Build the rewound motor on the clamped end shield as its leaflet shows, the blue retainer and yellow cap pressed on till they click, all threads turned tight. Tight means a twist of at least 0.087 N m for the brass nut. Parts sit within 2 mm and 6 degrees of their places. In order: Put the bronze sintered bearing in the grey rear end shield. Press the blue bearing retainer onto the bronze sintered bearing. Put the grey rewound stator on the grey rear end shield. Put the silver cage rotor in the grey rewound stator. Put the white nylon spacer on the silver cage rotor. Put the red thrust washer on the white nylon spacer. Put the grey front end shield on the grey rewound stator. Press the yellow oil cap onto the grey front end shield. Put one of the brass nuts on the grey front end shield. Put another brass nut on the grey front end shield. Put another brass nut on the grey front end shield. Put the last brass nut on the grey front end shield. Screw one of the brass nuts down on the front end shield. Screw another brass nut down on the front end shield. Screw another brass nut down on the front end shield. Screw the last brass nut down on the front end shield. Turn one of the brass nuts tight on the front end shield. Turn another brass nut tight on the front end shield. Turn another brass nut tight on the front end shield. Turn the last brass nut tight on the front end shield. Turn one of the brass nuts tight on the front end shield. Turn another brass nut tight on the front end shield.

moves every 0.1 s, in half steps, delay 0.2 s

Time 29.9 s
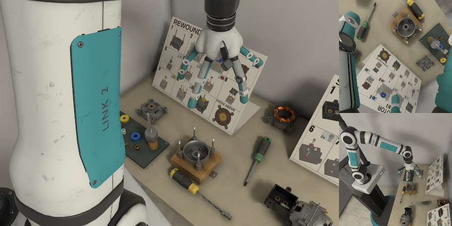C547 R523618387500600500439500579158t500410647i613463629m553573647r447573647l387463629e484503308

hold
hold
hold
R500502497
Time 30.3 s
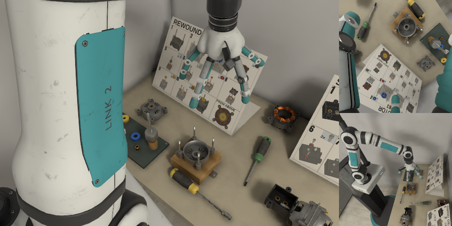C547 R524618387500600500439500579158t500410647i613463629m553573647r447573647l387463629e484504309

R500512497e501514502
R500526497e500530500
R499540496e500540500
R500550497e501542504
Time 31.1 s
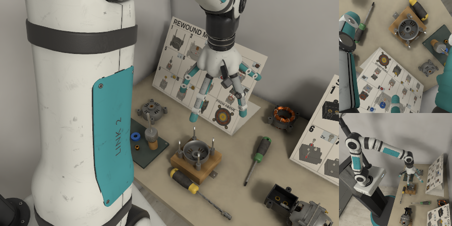C547 R524631387500600500439500579158t500410647i613463629m553573647r447573647l387463629e484514310

R500538497e500540500
R500536497e500540500
R499528498e497538497
R499514498e496528495
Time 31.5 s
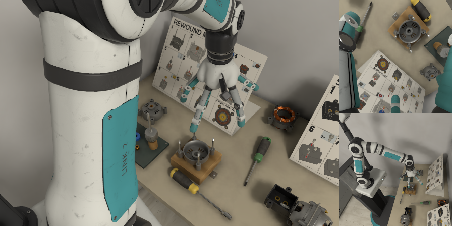C547 R524640387500600500439500579158t500410647i613463629m553573647r447573647l387463629e484523309

hold
hold
hold
hold
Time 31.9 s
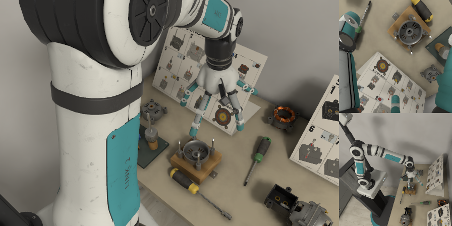C547 R524643387500600500439500579158t500410647i613463629m553573647r447573647l387463629e484529309

R495500497
R470496501500496500500t500504500m498497500r502497500
R439494508500490500500t500507500m496494500r504494500
R409496512500484500500t500510500m494492500r506492500
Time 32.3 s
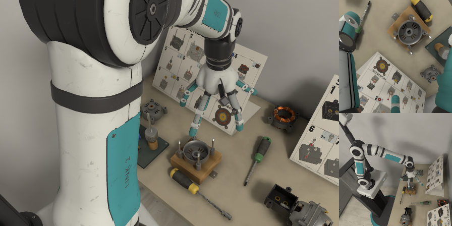C547 R522643387500600500439500579158t500410647i613463629m553573647r447573647l387463629e484528309

R390498514500480500500t500510500m494492500r506492500
R382500516501480502500t500508500m494492500r506492500
R382504516501480502500t500506500m494492500r506492500
R380510515501480502500t500505500m494491500r506491500
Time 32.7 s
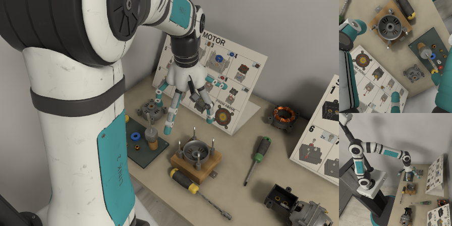C547 R501643391501600499429501570139t500423647i613463629m545563647r455563647l387463629e478527307

R382514516501480502500t500506500m494491500r506491500
R386522515501480502500t500507500m494491500r506491500
R396530515500482503500t500508500m493491500r507491500
R424536511500486503500t500508500m493491500r507491500
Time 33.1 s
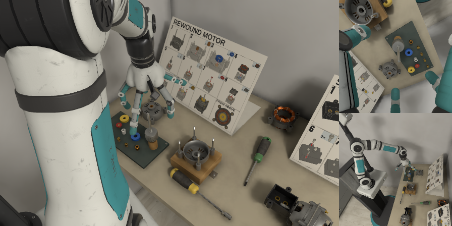C547 R475646395501600500419501559116t500430647i613464629m538552647r462552647l387463629e473528309

R454536507501492502500t500508500m493491500r507491500
R480522501t500508500m493491500r507491500
R494506499t500508500m493491500r507491500
R500500497t500509500m493491500r507491500
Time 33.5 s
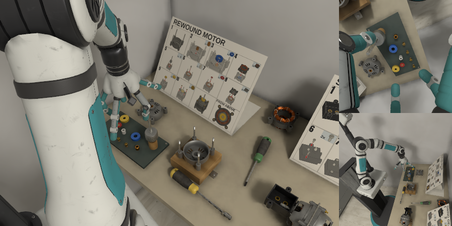C547 R460653398501600500414501551091t500441647i613464629m530541647r470541647l387463629e468530315

Rt500509500m493490500r507490500
Rt500510500m493490500r507490500
Rt500511499m493490499r507490499
Rt500511499m493491499r507491499
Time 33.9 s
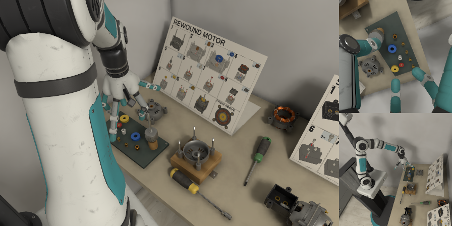C547 R460654398500600500414500551065t500452647i613464629m522530647r478530647l387463629e468530316

R500496497t500511500m497495500r503495500
Rt500511500m497496500r503496500
Rt500511500m498496500r502496500
Rt500511500m498497500r502497500
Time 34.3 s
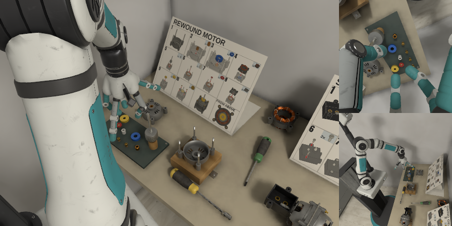C547 R460653398500600500414500551041t500466647i613464629m515521647r485521647l387463629e468530316

Rt500506497i498500502m495494497r505494497l501501501
Rt500501500i500500501m499499500r501499500l501500500
R502514499t500501501
R502542499t500507498i499500501m497496498r503496498l501500501
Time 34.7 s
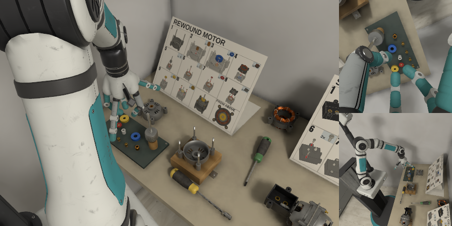C547 R460653398500600500414500551025t500478645i613463629m511516646r489516646l388463630e468530316

R500572497500498500500t500500501i500500499m501501500r499501500l499500499
R500592497t500501500i501500499m500499500r500499500l499500500
R500602497t500498502i502499498m502503502r498503502
R500602497i502499498
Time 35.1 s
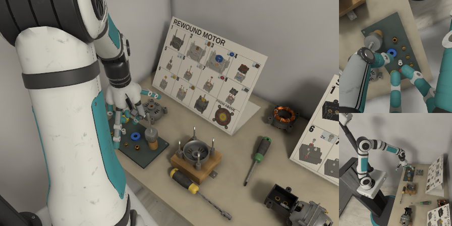C547 R460665398500600500414500550023t500480646i611464631m511515645r489515645l388463629e467533321

R500588497t500499500i502499498
R500564497
R500538497
R500514497
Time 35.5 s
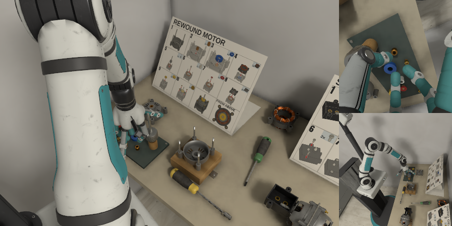C547 R460687398500600499414500550026t500479647i612463629m512517647r488517647l387463629e466541336

hold
R500498497
hold
R500510500
R501530502
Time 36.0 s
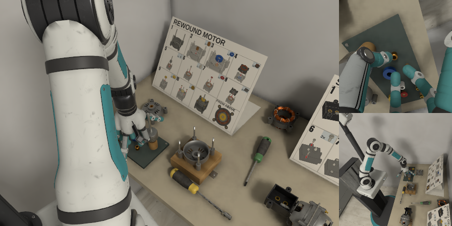C547 R460690398500600500414500551027t500478646i613463629m512517647r488517647l387463629e466544339

R503538503
R501532502
R502522499
R500516497
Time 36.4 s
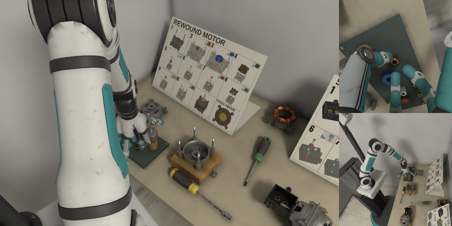C547 R460696398500600500414500550027t500478646i613463629m512517647r488517647l387463629e466547343

R500510497
R500504497
hold
hold
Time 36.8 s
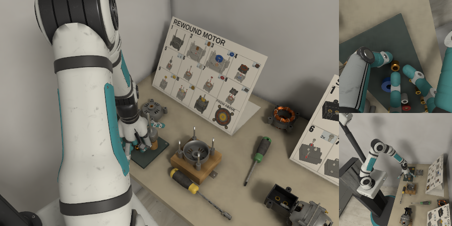C547 R460700399500600500414500551027t500478646i613463629m512517647r488517647l387463629e465550346

R500500497
hold
R500502497
Rm501500499r499500499
hold
Rm501501500
hold
R499494498r500501500
R499490498t500503499i499501501m498498499r502498499l501501501
Rt500506497i496502504m496495498r504496498l505502504
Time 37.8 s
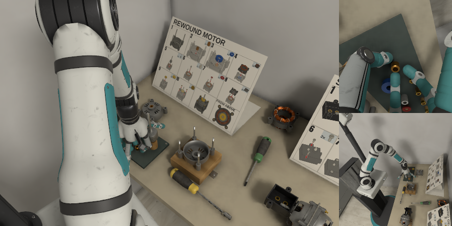C547 R460700399500600500414500551027t500479646i613463629m513517646r487517646l387463629e465550346

Rt500506497i494502506m496495497r504495498l506502505
Rt500500501i501499499m500500501r500500501l498499498
Rt500499503m500500502r500499502
Rt500500503m500500502r500499502
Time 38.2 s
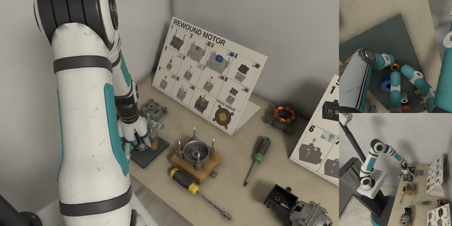C547 R460699399500600500414500551018t500484644i610465632m510514644r490514644l391465633e465549345

Rt500503501m498497501r502497501
Rt500505500i501500499m497496500r503496500
Rt500505500m497496500r503496500
Rm497496500
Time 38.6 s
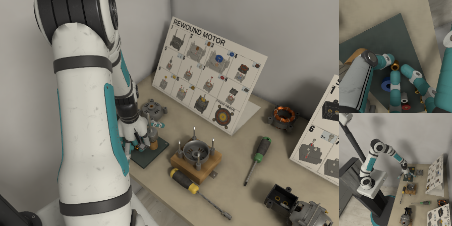C547 R460699399500600500414500551017t500484647i612463630m510514647r490513647l387463629e465549345

Rt500502499m499499499r502498499
Rt500505497i500500499m497496497r503496497l502501502
Rt500509494i497501503m496494495r505493495l506502505
Ri494502505
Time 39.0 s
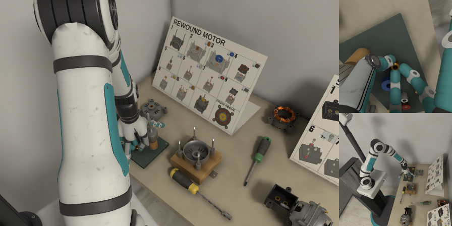C547 R460699399500600500414500551012t500486648i611464631m508511648r491512648l387463629e465549345

Ri494502505l506502505
Rt500507496i494502504l506502505
Ri495502504l506502505
Ri496502503m496495497l506502504
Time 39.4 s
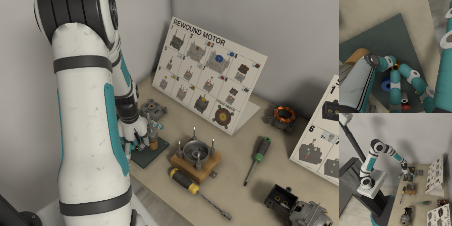C547 R460699399500600500414500551010t500487646i605466636m508511646r492511647l393465634e465549345

Ri495502503l506502504
R500492497i498500501l507502504
R500468497i498500501l507502504
R502442499i497501502l506502504
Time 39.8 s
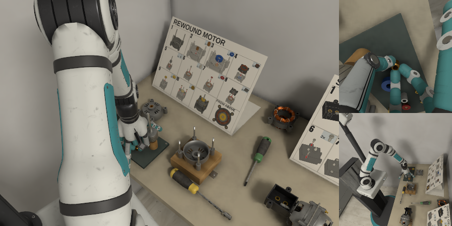C547 R460699399500600500414500551010t500487646i599468641m508511646r492511647l401468640e465549345

R502424499l505502503
R503412497
R511400494l501500500
R522392489500496500500
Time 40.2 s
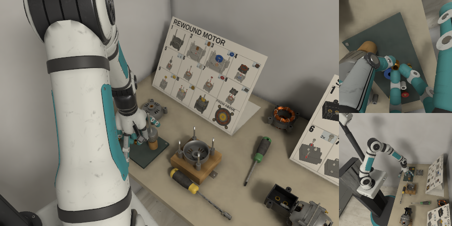C547 R460688399500600500414500551010t500487646i596469643m508511646r492511647l408470644e466543338

R541394484500492500500l501500500
R562404478497490500500
R581422470497486500500
R594440467500484500500
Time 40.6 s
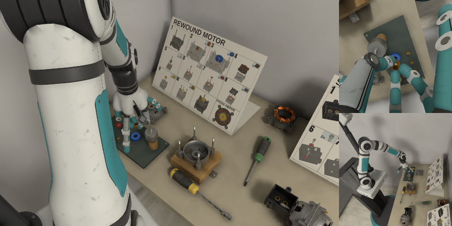C547 R466665397500600501412499548010t500487646i595469643m508511646r492511647l409470645e469533322

R605458464500482500500
R609476463499480498500
R609498463499482498500
R600518465499484498500
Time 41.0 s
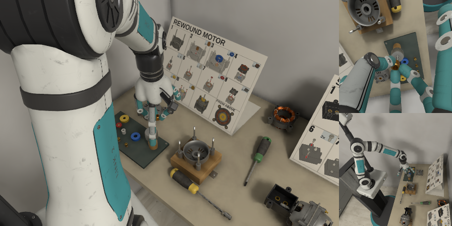C547 R486652390499600501407499537010t500487646i595469643m508511646r492511647l410471645e475527308

R574536473499486498500
R546550483500492497500
R521556491500496497500
R506552495
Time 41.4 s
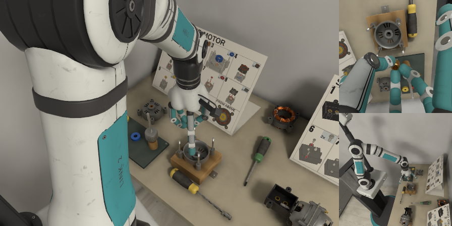C547 R506655382499600500403499525010t500487646i595469643m508511646r492511647l410471645e480528308

R500532497
hold
hold
hold
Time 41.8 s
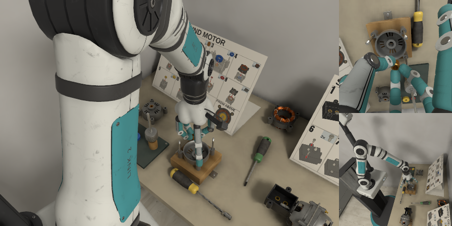C547 R509665382500600500403500523010t500487646i595469643m508511646r492511647l410471645e483530314

R505520503500502500500
R510544510
R509564511500502500500
R505574506
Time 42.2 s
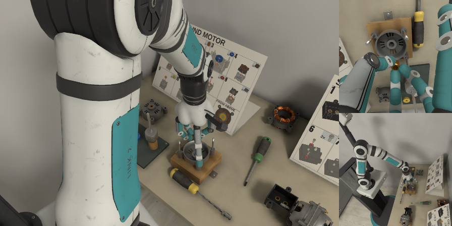C547 R509667382500600500403500524010t500487646i595469643m508511646r492511647l410471645e484531316

R503566500
R500546497
R499522496
hold
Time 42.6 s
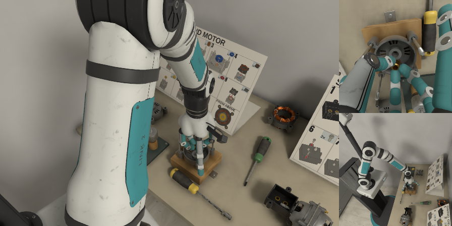C547 R511682384500600499403500525010t500487646i595469643m508511646r492511647l410471645e489538327

hold
hold
R500508500
R500518500
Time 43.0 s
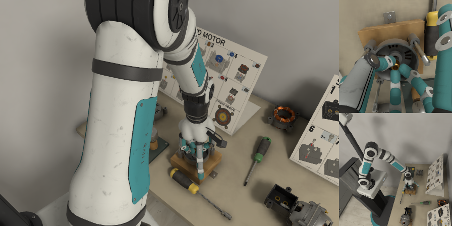C547 R511685384500600500403500525010t500487646i595469643m508511646r492511647l410471645e489539329

R499520498
R500512497t500505498m498496498r503495497
R500506497t500502499m499499499r501498499
Rt500500499m500501500r500501500
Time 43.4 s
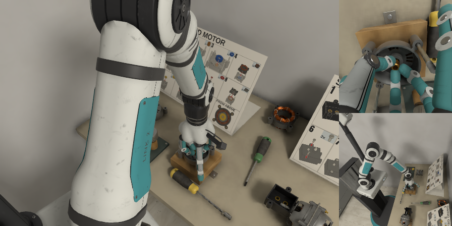C547 R511689384500600500403500525010t500487646i595469643m508511646r492511647l410471645e490541332

Rt500500499m500501500
Rt500499500m500501500r499501500
Rm501501500r499501500
hold
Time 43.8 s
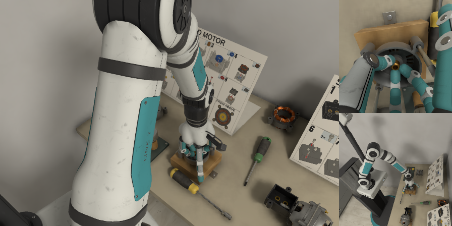C547 R511690384500600500403500525013t500485646i595469643m508512647r492511647l410471645e491541332

hold
Rr499501500
hold
R499498498
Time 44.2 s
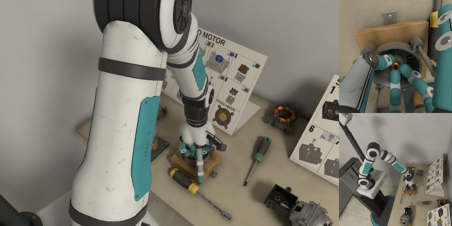C547 R511690384500600500403500525014t500485647i595469643m509512646r491512647l410471645e491541332

R499496498
R497494500r499502501
R496496498
hold
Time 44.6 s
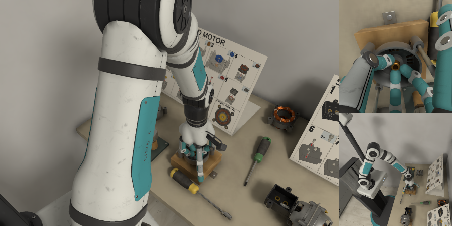C547 R511689384500600500403500525014t500485647i595469643m509512646r491512646l410471645e490541332

R499500498
Rr498502502
hold
hold
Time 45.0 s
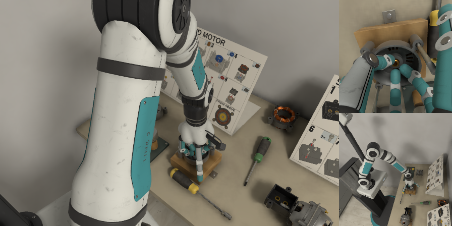C547 R510689384500600500403500525014t500485647i595469643m509512646r491512647l410471645e490541332

R499472498m500501500
R499440498t500499500r497503501
R493416498500504500500t500496499i507498496m502504500r497504499l491497495
R484404503500510500500t500492500i510497493m505507500r496506499l485495491
R466404515500522500500t500490500m507509500r495508499l484495490
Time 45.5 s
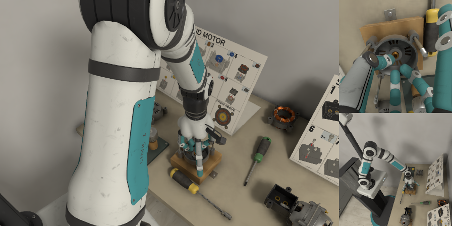C547 R510680384500600500403500525017t500484647i595469643m509513646r489514648l410471645e488538328

R443410528500534500500t500491500i508497494r496507500l487496490
R422426538500546500500i509497492l491497493
R410444542498554501500i508497493m502502500l494498495
R404460547500558503500i504499496
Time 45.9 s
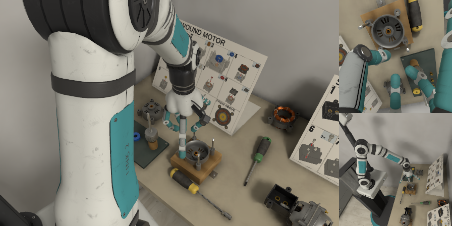C547 R500660389501600501411500545037t500473646i607465635m516521646r484522647l392465633e481531316

R400474551501562502500l499500499
R397488551501564502500i503499497
R397502548500562503500i502499498l498499498
R407516545501556502500
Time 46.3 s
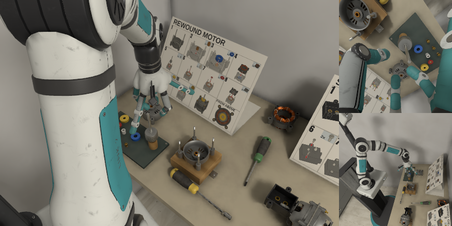C547 R479653401501600500440500580040t500472646i610465632m517523646r484523647l389464631e474530316

R422532538501548502500i504499496l498499498
R449548523501532502500
R478562511501516502500
R494574502
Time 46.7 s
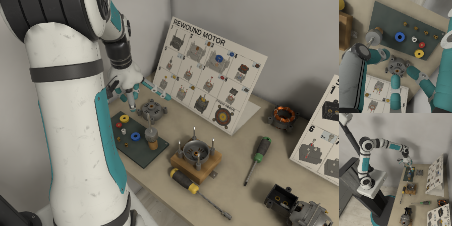C547 R459658410501600500475500597040t500472646i610464632m517523646r484523647l387463629e468535326

R500582497
R500586497
R502582499
R502570499
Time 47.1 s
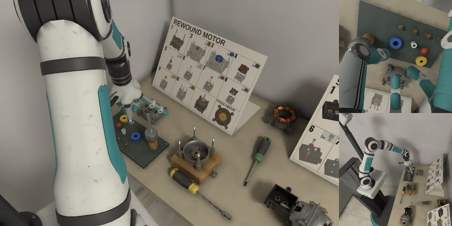C547 R458675411500600500480500598040t500472646i611464631m517523646r484523647l387463629e466541336

R500556497
R500530497
R500508497
hold
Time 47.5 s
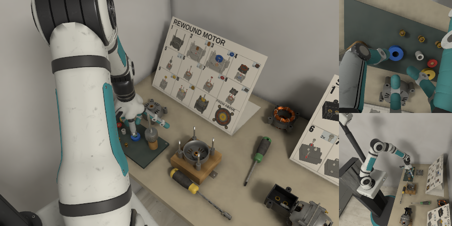C547 R458690411500600500479500598040t500472646i611464631m517523646r484523647l387463629e465549345

hold
R500522497
R500546497
R499546498
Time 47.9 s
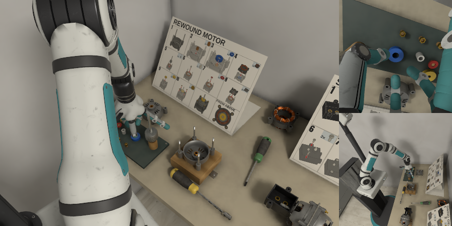C547 R458691412500600500479500598040t500472646i611464631m517523646r484523647l387463629e465549345

R499532498
R500514497
R500502497
hold
